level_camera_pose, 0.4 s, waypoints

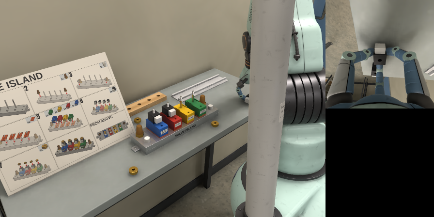R 347 567 955, 12 99 10, -28 -6 96, 28, tips 0 -22 146, 20 12 146, -19 11 146. Base. Camera 586, -2 54 84, 100 3 0
R587642489512599510472494596028t500500500i500500500m500500500 B500500500

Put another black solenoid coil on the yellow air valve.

R586634488512599510470494595013t500511495i486490493m513491493
